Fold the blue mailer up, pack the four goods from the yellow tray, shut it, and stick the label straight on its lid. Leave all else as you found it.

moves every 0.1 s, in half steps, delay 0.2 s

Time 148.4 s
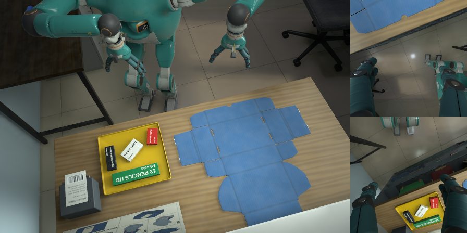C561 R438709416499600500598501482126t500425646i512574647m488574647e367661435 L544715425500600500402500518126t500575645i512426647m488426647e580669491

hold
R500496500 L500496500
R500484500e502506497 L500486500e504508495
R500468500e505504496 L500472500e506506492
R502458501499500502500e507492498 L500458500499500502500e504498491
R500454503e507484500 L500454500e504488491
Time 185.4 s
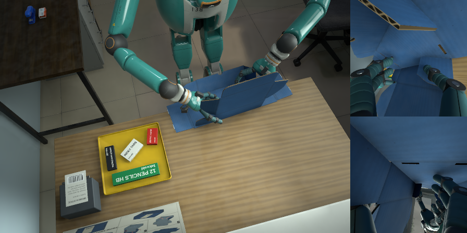C561 R529741384582557491496521598100t500441645i512558646m488558647e429699441 L563735404446577467578533447063t500540646i512459646m488459646e638682482

Rt500500501 L550502515t500502500
L533502507
hold
Ri500501501 L502502498
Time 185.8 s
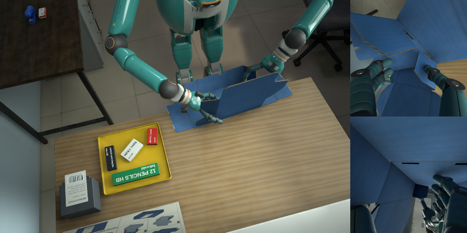C561 R529741384582557491496521598101t500440645i512558646m488558647e429699441 L572735408446577467579533447065t500541646i512459646m488459646e644680489

Rt500502501
L504500499
L522488503t500500499
L542474507
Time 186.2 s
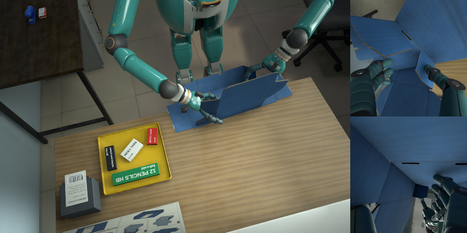C561 R529740384582557491496521598101t500440645i512559646m488558647e429699441 L573735408445577467578533447065t500542646i512459646m488459646e644680489

Rt500502500 L550468506
Ri500500501 L551472511499502496500t500499500i500501500m500501500e524464523
Rt500502500 L546496532488508471500
L539520555477514444500
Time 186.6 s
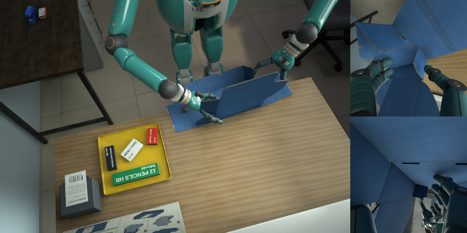C561 R529740384582557491497521598101t500441646i512559646m488558647e429699442 L581729410446577467579532447065t500542645i512459646m488459646e647676493

L535532567472512437500
L535536569471506443500
L516540571469504451500t500501500e502542558
L491540572468506457500e486590569
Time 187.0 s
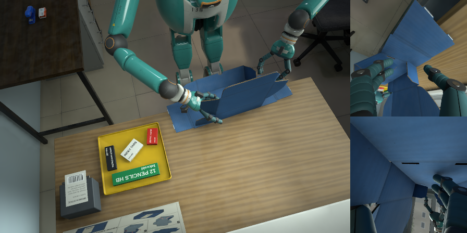C561 R529740384582557491496521598100t500441645i512558646m488558647e429700441 L591733422475586456579492439064t500541645i512460646m488460646e653667501

L475542572467504462500e466622583
L469544569464500468500e448634603
L465546568461498473500e426630630
L472552553461500473500e410610638
